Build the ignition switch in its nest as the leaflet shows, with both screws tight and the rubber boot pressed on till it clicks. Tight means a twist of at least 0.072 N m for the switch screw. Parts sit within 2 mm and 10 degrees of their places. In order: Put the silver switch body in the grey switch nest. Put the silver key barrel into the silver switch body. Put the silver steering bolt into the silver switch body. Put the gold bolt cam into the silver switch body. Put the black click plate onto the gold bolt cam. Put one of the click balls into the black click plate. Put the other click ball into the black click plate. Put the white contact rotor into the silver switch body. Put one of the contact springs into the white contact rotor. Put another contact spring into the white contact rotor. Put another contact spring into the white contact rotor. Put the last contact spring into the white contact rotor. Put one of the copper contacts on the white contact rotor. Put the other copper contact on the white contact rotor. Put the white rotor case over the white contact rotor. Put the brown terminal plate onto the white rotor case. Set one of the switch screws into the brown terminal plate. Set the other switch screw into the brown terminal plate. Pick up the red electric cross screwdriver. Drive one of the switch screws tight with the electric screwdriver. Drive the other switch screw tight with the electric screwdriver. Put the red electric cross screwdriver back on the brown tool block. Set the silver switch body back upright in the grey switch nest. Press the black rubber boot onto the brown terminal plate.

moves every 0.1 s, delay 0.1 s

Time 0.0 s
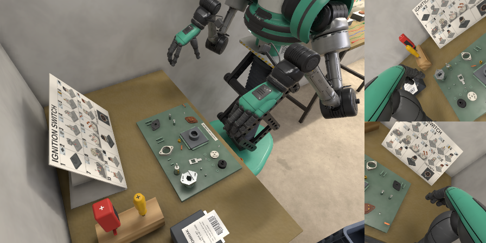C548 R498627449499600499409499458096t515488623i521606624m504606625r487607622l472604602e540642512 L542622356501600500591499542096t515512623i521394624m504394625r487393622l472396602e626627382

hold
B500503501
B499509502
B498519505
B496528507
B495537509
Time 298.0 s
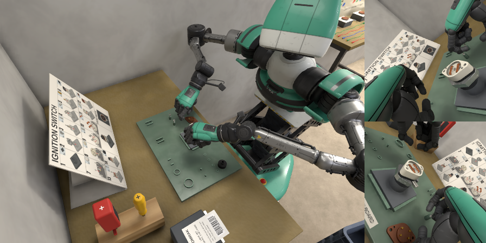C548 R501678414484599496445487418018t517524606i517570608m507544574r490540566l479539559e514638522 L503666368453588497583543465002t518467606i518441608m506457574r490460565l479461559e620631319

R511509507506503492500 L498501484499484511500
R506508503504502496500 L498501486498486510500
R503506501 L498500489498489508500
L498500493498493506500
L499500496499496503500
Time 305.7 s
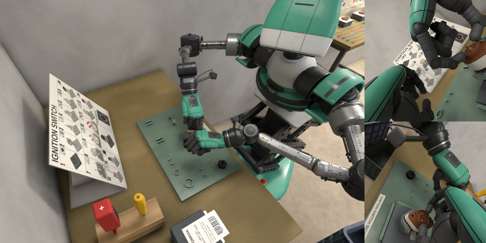C548 R507665390493600495528498404014t517526607i517566609m507545562r490543556l478541551e505637495 L502667359441579481581557486003t518466607i518440608m506457574r490460566l479461560e622640319

Rt500498500i500504500m500499505r500497503l501498503
Ri500502499m500498507r500498506l501498505
Rm500498508r500499504l500499504
Rm500500506r500500503l500500502
Rm500501504r500500502l500500502
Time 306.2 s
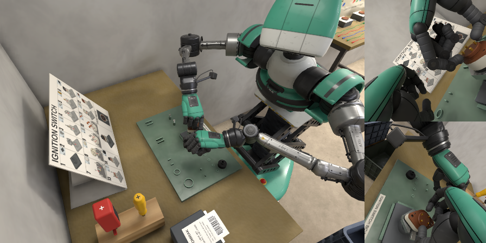C548 R507665390493600495528498404016t517524607i517569608m507543572r490540561l478540556e505637495 L502667359441579481581557486003t518466607i518440608m506457574r490460566l479461560e622640319

Rr500500502
Rr500500502
Rm500500501r500500502l501500502
R500499500t500503499i500497500r500500503l501500502 L501499500
R499493501t500506499i500495500 L502495500
R497487503i500495500l500500501 L504490499
R492487508500503500500t500503500i500496500 L506487499
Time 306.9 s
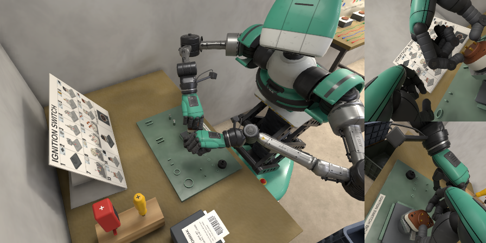C548 R507663390493600495528498404011t517528606i517565608m507544574r490540566l479539559e505636495 L502666359441579481581557486003t518466607i518440608m506457574r490460566l479461560e623639319

R486493514501507500500 L506487499
R475501522501511499500t500501500i500498500e503496522
R467507529501513498500t500502500 L501497500
R462511534501515498500t500500499i500498499r500500499
R464512533501514498500t500501500i500499500r501500500
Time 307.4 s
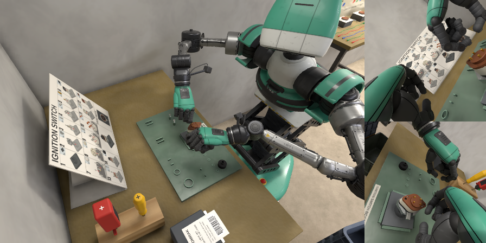C548 R496663400494600498513498401006t517531606i518562608m507544574r490540566l478539560e507636506 L504662359441579481581557486003t518466607i518440608m506457574r490460566l479461560e625638318

R473516525501511499500i500498500r500500499
R484521515501506500500t501503499i501496499m500500498r500500498l500500498
R493521506501503500500t500501500i500501500m499500500r499500500l501500500
R498518502r500500501l500500501
R500510500t500499501m500500501
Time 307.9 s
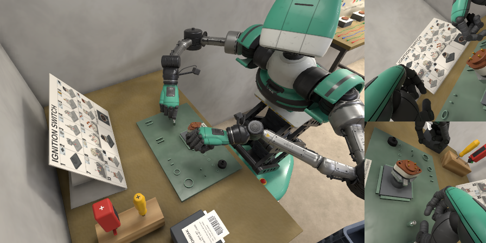C548 R486672409496600500499500400004t518533606i518560607m506544573r490540565l479539559e510639513 L504662359441579481581557486003t518466607i518440608m506457574r490460566l479461560e625638318

L500499501
hold
hold
hold
R500503500
R500506500501500499500
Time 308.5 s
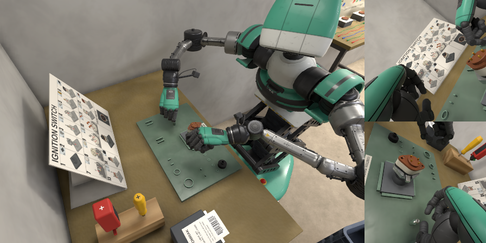C548 R486673409495600500499500400005t518532606i518562608m506544574r490540566l478539560e510639513 L504662359441579481581557486003t518466607i518440608m506457574r490460566l479461560e624638318

R500508500
R500508500
R500508500501500500500
R500507500e500498500
R500506500
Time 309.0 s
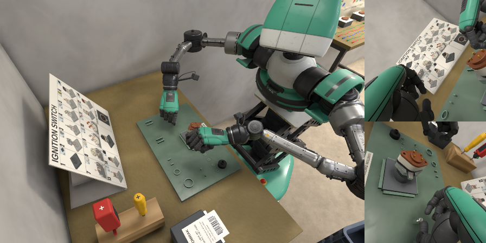C548 R486677409496600501499501400005t518532606i518562608m506544574r490540566l478539560e510640512 L504662359441579481581557486003t518466607i518440608m506457574r490460566l479461560e624638319

R500505500
hold
hold
hold
Rt500503500i500497500
Rt500505500i500495500
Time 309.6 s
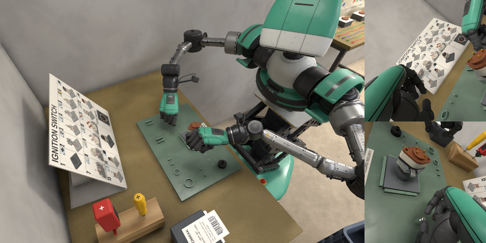C548 R486679409496600502499501400005t518532606i518562608m506544574r490540566l478539560e510640512 L504662359441579481581557486003t518466607i518440608m506457574r490460566l479461560e624637319

hold
Ri501495500
Ri501495500
Rt500496500i500499500
Rt500499498i500499498m500500499r500500499l501500499
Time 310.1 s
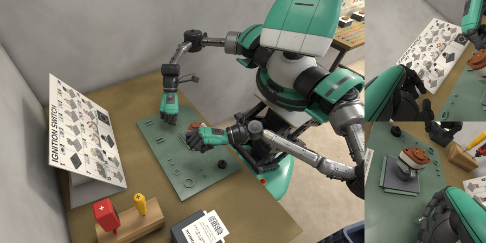C548 R486679409496600501499501400000t518537607i519556608m506544574r490540566l478539560e510640512 L504662359441579481581557486003t518466607i518440608m506457574r490460566l479461560e624637319

Rt500502498i500498498m500500497r500500497l501500497
Rt501505498i501495498
Rm500500497r500500497l501500497
Rm500500497r500500497
Rt500504498i500497498m500500497r500500497l500500498
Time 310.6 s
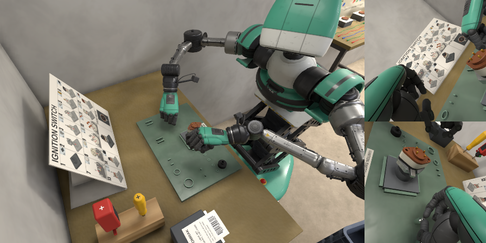C548 R486679409496600501499501400000t518535606i519554608m507544570r490540562l479539556e510640512 L504662359441579481581557486003t518466607i518440608m506457574r490460566l479461560e624637319

Rt500503499i500498499m500500497r500500497l500500498
R500498501t500502499m500500497r500501498l500501498
R500495500m500500499l500501499
R500491500r500501500
R501489500
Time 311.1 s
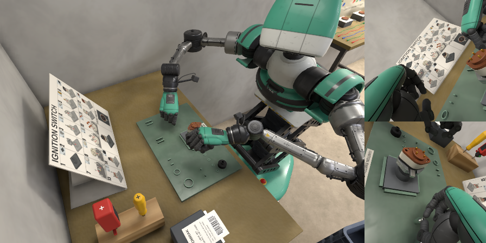C548 R486678409496600502499501400000t518535606i519554608m507544567r490541559l479540554e510639512 L504662359441579481581557486003t518466607i518440608m506457574r490460566l479461560e624637319

R501488500
R500488500
R500492500
hold
hold
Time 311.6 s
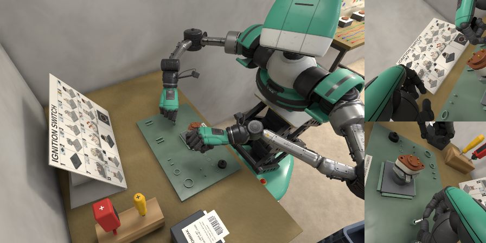C548 R486673409496600501499501400000t518535606i519554608m507544567r490541559l479540554e509638512 L504662359441579481581557486003t518466607i518440608m506457574r490460566l479461560e624637319

R502492497
R505485493
R512478482499500500500
R520477472499499499500
R526475464498499499500
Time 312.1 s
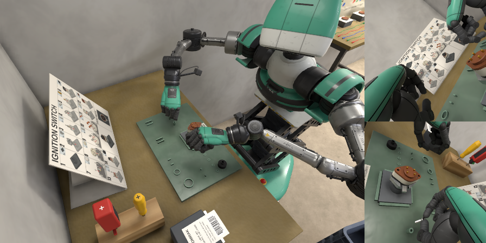C548 R489667405497600501499501400000t518535606i519554608m507544567r490541559l479540554e508637509 L504662359441579481581557486003t518466607i518440608m506457574r490460566l479461560e624637319

R527474462498499499500e493488468
R524477466e495487472
R519482473
R513493483499500499500
R507501491
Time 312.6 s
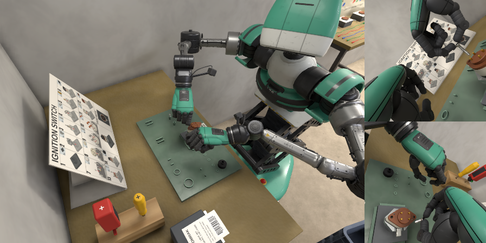C548 R501656387498600499501499400000t518535606i519554608m507544567r490541559l479540554e505632493 L504662359441579481581557486003t518466607i518440608m506457574r490460566l479461560e624637319

hold
hold
hold
hold
R500500500501500500500
R500501499503500499500
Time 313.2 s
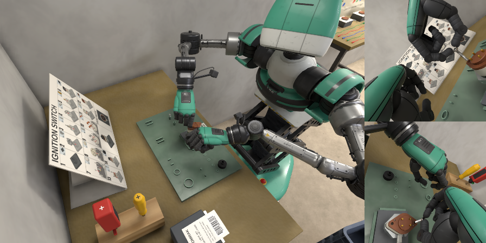C548 R502658387499600499500499400000t518535606i519554608m507544567r490541559l479540554e505632492 L504662359441579481581557486003t518466607i518440608m506457574r490460566l479461560e624637319

R500502499
R500503500
R500503501
R500502501
R501501500
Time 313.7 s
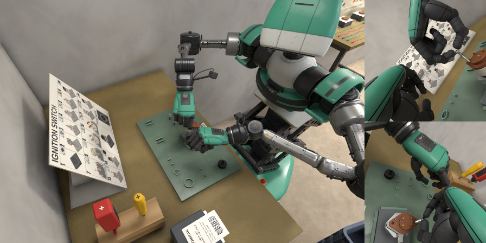C548 R501659387500600501501501400000t518535606i519554608m507544567r490541559l479540554e505632491 L504662359441579481581557486003t518466607i518440608m506457574r490460566l479461560e624637319

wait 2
R500500500
hold
R500502500
R500506500
R500509501
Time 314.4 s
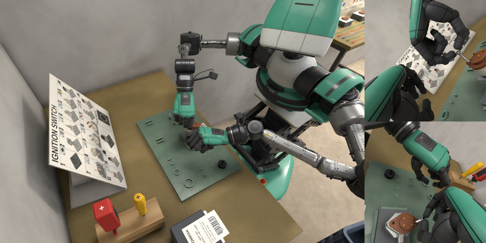C548 R502659387500600501501501400000t518535606i519554608m507544567r490541559l479540554e505633491 L504662359441579481581557486003t518466607i518440608m506457574r490460566l479461560e624637319

R500510501
R500509500
R500507500
hold
hold
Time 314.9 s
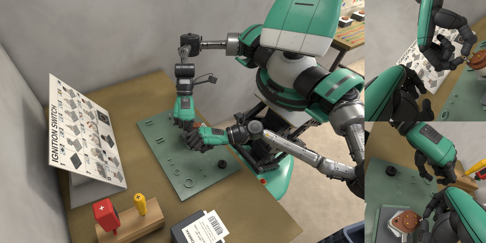C548 R501664387500600501501501400000t518535606i519554608m507544567r490541559l479540554e505635492 L504662359441579481581557486003t518466607i518440608m506457574r490460566l479461560e624637319

R501500500
hold
hold
hold
Rm500500501r500500501l500500501
Rt500501500i500499500r500500501
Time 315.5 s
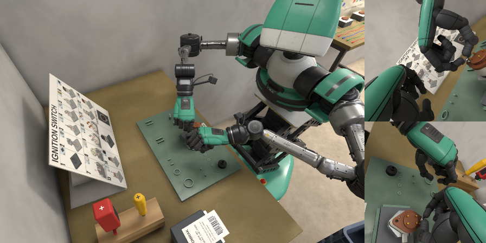C548 R502664387500600501500501400000t518535606i519554608m507544567r490541560l479540554e505635492 L504662359441579481581557486003t518466607i518440608m506457574r490460566l479461560e624637319

Rt500499500i500501500m500500499r500500499l500500499
Rt500498500i500502500m500500499r500500499l500500499
Rt500497500i500503500
Ri499505500m500500502r500500502l500500502
Rt500499500m500500505r500498503l500500503
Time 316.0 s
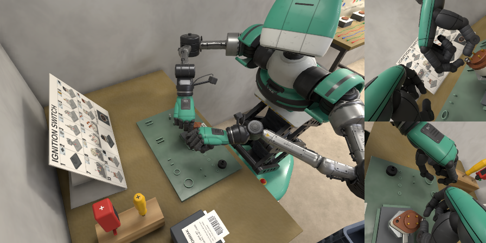C548 R502664387500600501501501400002t517533606i519557608m507544567r491541559l478540554e505635492 L504662359441579481581557486003t518466607i518440608m506457574r490460566l479461560e624637319

Rm500500506r500498503
Rt500501500i500501500m500500505r500499503
Rl500500502
Rr499501503l501499503
hold
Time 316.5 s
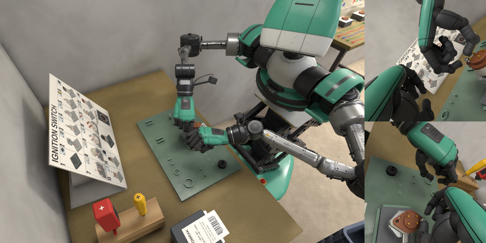C548 R502664387500600501501501400003t517533606i518560608m507543574r490539564l478540558e505635492 L504662359441579481581557486003t518466607i518440608m506457574r490460566l479461560e624637319

hold
R498492502t500499500i500501500
R496486505500499500500
R492489512500495501500
R488498520500490501500
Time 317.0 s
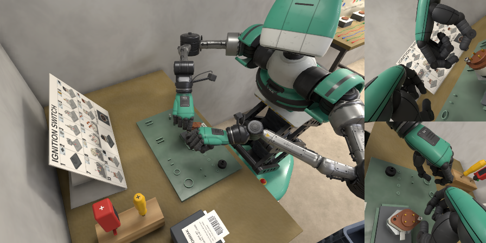C548 R500661389499600501503501400005t517533606i518561608m507544574r490540566l479540559e505634493 L504662359441579481581557486003t518466607i518440608m506457574r490460566l479461560e624637319

R481508531500485501500
R475514539499481501500e504509528
R472518543499480501500e505509528
R472518542499480501500e506509523
R475515539499481501500e506508518
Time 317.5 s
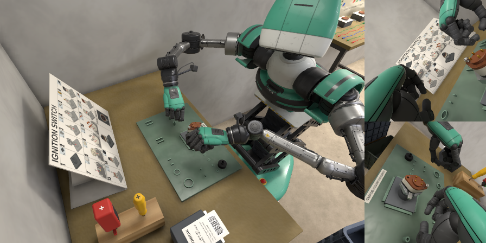C548 R488668407496600499533500406005t517533606i518561608m507544574r490540566l479540559e507638505 L504662359441579481581557486003t518466607i518440608m506457574r490460566l479461560e624638318

R478514534499484501500e504505512
R485513523500489501500
R491510513500494501500
R497506505500497500500
hold
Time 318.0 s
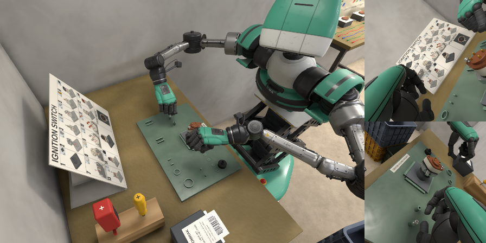C548 R481673418496600497549499413005t517533606i518561608m507544574r490540566l479540559e509641510 L504662359441579481581557486003t518466607i518440608m506457574r490460566l479461560e624638319

hold
hold
R500503499501500500500
R500507499502500500500
R501508499
R501507500501500499500
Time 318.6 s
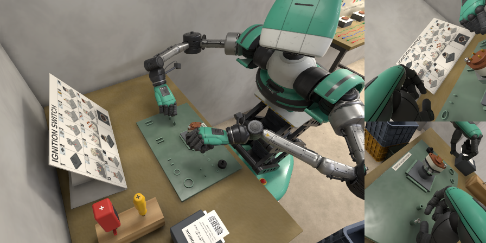C548 R481676418496600499549501413005t517533606i518561608m507544574r490540566l479540559e509641509 L504662359441579481581557486003t518466607i518440608m506457574r490460566l479461560e624638319

R501507500
R500507500
R500506500
R500505500
R500504500
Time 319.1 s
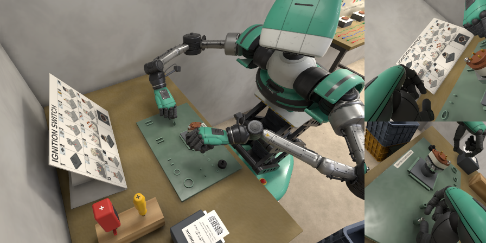C548 R481679418497600499549501413005t517533606i518561608m507544574r490540566l479540559e509642508 L504662359441579481581557486003t518466607i518440608m506457574r490460566l479461560e624638319

hold
hold
R501499500
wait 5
Rt500505500i500495500
hold
Ri500495500
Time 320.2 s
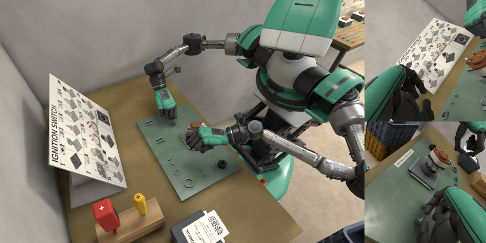C548 R481680418497600499549501413001t517535606i518559608m507544574r490540566l479540559e509643508 L504662359441579481581557486003t518466607i518440608m506457574r490460566l479461560e624638319

Ri501495500
Rt500497500i500499499
Rt501499499i501498498m499500499r500501499l500500499
Rt501502498i501498498m500500497r500500497l500500497
Rt501504498i501496498
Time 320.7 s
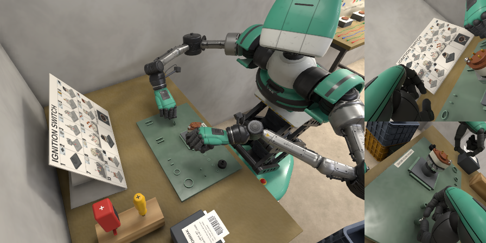C548 R481679418497600499549501413000t518535606i519555607m506544573r490540565l479540559e509643508 L504662359441579481581557486003t518466607i518440608m506457574r490460566l479461560e624638319

Rt500503499i500496499m500500497r500500497l501500498
Rm500500497r500500497l501501498
Rm500500497l501501498
Rt500502499i500498499m500500497r500501497l500500498
R500498500
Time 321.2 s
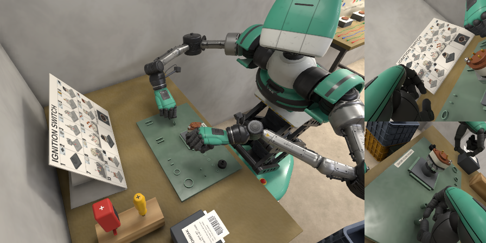C548 R481679418497600499549501413000t518535606i519554607m507544568r490540561l479541555e509643508 L504662359441579481581557486003t518466607i518440608m506457574r490460566l479461560e624638319

R500496500r500502499
R500493500m500500501
R500490500
R501488500
R501487501r500500501l500500501
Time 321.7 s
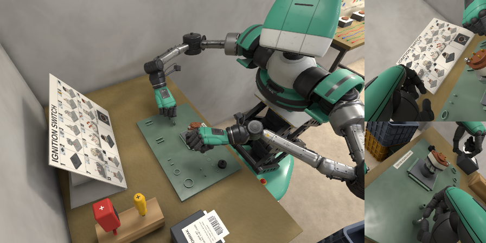C548 R481677418497600499549501413000t518535606i519554607m507544567r490542559l478540554e509642508 L504662359441579481581557486003t518466607i518440608m506457574r490460566l479461560e624638318

R500490501
hold
hold
hold
R506496496500503500500
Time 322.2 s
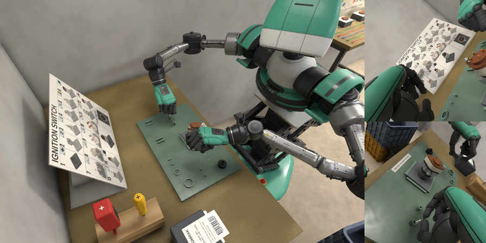C548 R481673418497600499549501413000t518535606i519554607m507544568r490542560l478540555e508641508 L504662359441579481581557486003t518466607i518440608m506457574r490460566l479461560e624638319

R511493491500505500500
R519487486500509500500
R525484481500511500500e499492501
R531479477499514499500e499490499
R534477473499516499500e498490495
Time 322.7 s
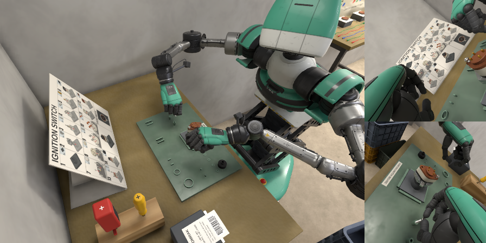C548 R491667410497600499535500406000t518535606i519554607m507544568r490542560l478540555e508638508 L504662359441579481581557486003t518466607i518440608m506457574r490460566l479461560e624638318

R537475471498518499500e497489491
R538476471499518499500e496488488
R536477473499517499500e495487483
R532479475499515499500e496486482
R523490482499511500500i500497498r500500499l501500499
